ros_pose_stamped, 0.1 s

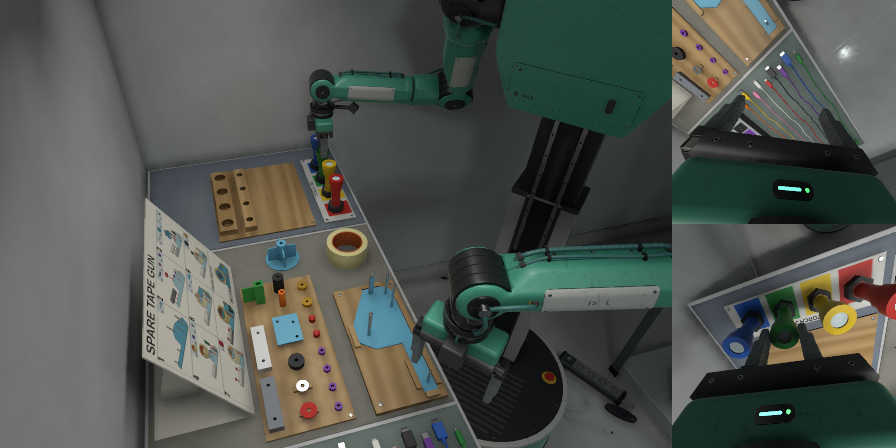R 72 -632 116, -1 0 -100, 73 68 -1, 41. L 652 32 253, 0 0 -100, 0 100 0, 110. Base. Camera 1105 118 929, -62 -42 -66, -57 82 1
right_pose: {position: {x: 0.0721, y: -0.6320, z: 0.1157}, orientation: {x: -0.400, y: -0.916, z: 0.003, w: 0.004}}
right_gripper: {position: 0.0410}
left_pose: {position: {x: 0.6516, y: 0.0318, z: 0.2533}, orientation: {x: 0.001, y: -1.000, z: -0.001, w: 0.001}}
left_gripper: {position: 0.1100}
base: {forward: 0.0000, left: 0.0000, turn_left: 0.000}

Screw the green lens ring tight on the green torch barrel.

right_pose: {position: {x: 0.0720, y: -0.6325, z: 0.1156}, orientation: {x: -0.607, y: -0.795, z: 0.008, w: 0.005}}
right_gripper: {position: 0.0350}
left_pose: {position: {x: 0.6515, y: 0.0316, z: 0.2533}, orientation: {x: 0.001, y: -1.000, z: -0.002, w: 0.001}}
